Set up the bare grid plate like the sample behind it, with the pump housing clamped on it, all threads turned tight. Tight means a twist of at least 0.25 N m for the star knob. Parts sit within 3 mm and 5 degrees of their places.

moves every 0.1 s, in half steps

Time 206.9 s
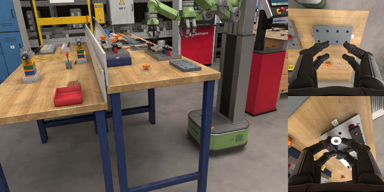C522 R518562707497598480599500485023t518481647i518520647m482508643r482493643e589526741 L560544574500600500528500404036t519526647i518474647m482474647r482526647e615507622

R598482436492430497500
R588488444491438500500
R572498456491448500500
R544510475495468498500
R516516492
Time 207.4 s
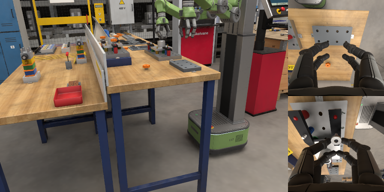C522 R536562696506597475596501528023t518481647i518520647m482508643r482493643e599525740 L560544574499600500528500404036t519526647i518474647m482474647r482526647e615507622

R504516500t500506498i500491497m500503501r500497501
R501510502t500504499i500493498m500505502r500495502
hold
R501502502
Rt500505498
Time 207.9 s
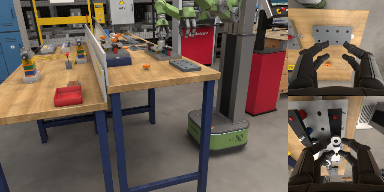C522 R536564696507597475596500528024t518481647i518520647m482513645r482488645e599526740 L560544574499600500528500404036t519526647i518474647m482474647r482526647e615507622

hold
Re494524496
hold
hold
R504498503
